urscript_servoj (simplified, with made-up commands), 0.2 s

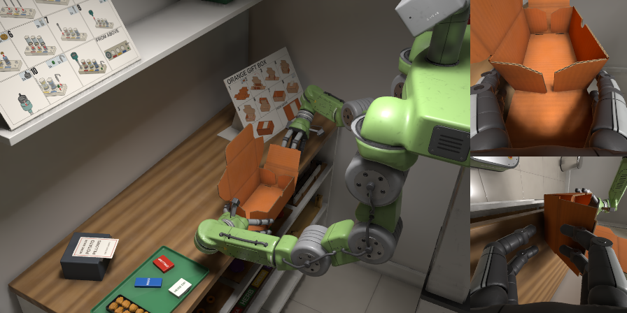R joints 40 21 46 14 110 -155 -58, 486 -330 942, -1 82 -57, 0 57 82, 35, tips 19 -25 147, 18 25 147, -18 25 147, -18 -25 147. L joints 2 -7 44 44 98 -106 25, 488 -19 889, 0 -90 -44, -100 1 0, 126, tips 19 76 146, 18 -75 145, -18 -78 145, -18 78 145. Torso joints 775. Base. Camera -57 1054 1961, 40 -72 -57, -88 -48 0
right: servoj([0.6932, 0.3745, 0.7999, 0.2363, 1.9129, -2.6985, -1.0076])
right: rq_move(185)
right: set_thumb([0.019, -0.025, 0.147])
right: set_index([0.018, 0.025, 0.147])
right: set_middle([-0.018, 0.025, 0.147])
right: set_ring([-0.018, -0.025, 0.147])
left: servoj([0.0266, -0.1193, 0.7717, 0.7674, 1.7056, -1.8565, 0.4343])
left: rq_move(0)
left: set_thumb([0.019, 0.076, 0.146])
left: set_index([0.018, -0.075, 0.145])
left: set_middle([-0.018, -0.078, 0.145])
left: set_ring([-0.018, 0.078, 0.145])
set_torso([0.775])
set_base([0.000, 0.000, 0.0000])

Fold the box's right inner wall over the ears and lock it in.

right: servoj([0.6385, 0.2201, 0.9790, 0.2593, 1.9211, -2.6787, -0.9517])
right: rq_move(147)
right: set_thumb([0.019, -0.034, 0.147])
right: set_index([0.018, 0.034, 0.147])
right: set_middle([-0.018, 0.038, 0.147])
right: set_ring([-0.018, -0.034, 0.146])
left: servoj([0.0270, -0.1202, 0.7722, 0.7682, 1.7057, -1.8563, 0.4345])
left: rq_move(11)
left: set_thumb([0.019, 0.075, 0.147])
left: set_index([0.018, -0.073, 0.147])
left: set_ring([-0.018, 0.077, 0.145])
set_base([0.000, 0.000, 0.0001])
